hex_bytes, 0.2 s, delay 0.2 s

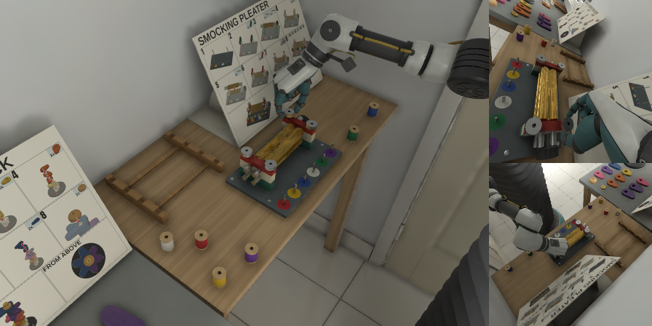R 136 691 870, 0 100 0, -92 0 -39, 18, tips 13 23 124, 18 68 125, 7 45 65, -10 42 58, -22 41 53. Base. Camera 789, 2 71 70, 100 -3 0

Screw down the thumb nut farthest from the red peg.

800800800800800800FBD8358478027EB7B67F58007FF80E80180280D800800800800800800
